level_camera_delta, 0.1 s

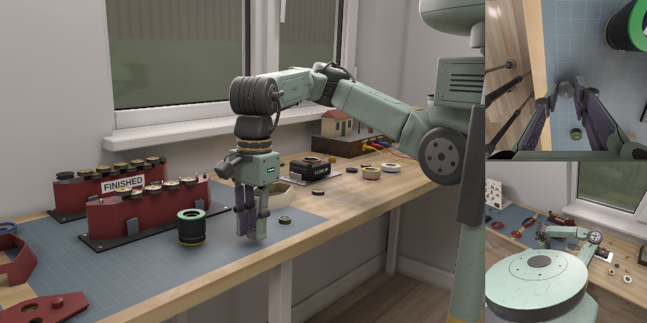R 20 303 708, 0 100 0, -68 0 74, 26. Base. Camera 1113, 0 24 97, 100 0 0

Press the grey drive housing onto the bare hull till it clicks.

R500464500500500500475 B500500500
